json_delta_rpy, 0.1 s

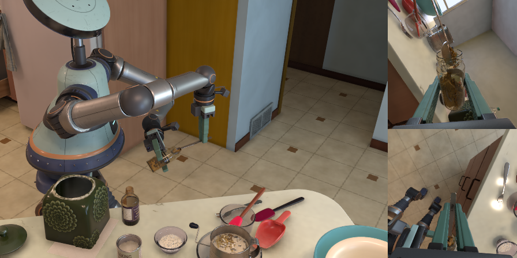R 473 -118 171, 2 1 -100, 50 -87 0, 10. L 344 -209 121, 29 -95 -9, -32 -18 93, 44. Camera 483 -1457 982, -3 86 -50, 100 5 4

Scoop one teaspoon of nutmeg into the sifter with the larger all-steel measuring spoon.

{"right": {"position": {"x": 6.9, "y": 4.0, "z": 0.5}, "rotation": {"roll": -1.0, "pitch": 1.3, "yaw": 0.0}, "grip": 0.00}, "left": {"grip": 0.43}}
